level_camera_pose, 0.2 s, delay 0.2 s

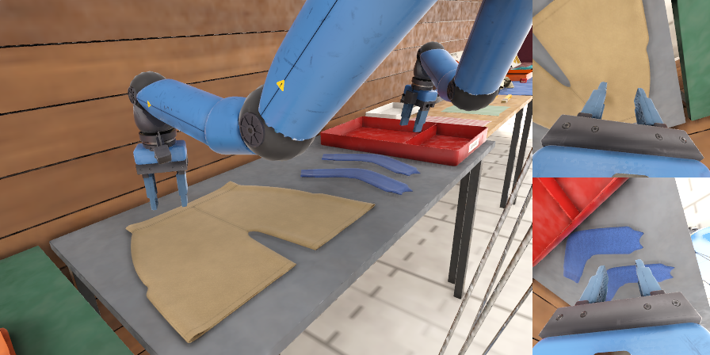R 458 292 1146, -15 98 15, 39 19 -90, 50. L -227 291 667, -4 100 5, -99 -3 -16, 50. Base. Camera 458, -3 36 93, 100 8 0
R614573536485598515539519410050 L443573417496600505401497484050 B500500500

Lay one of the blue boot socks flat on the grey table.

R612573534485598515540519411050 B504489493
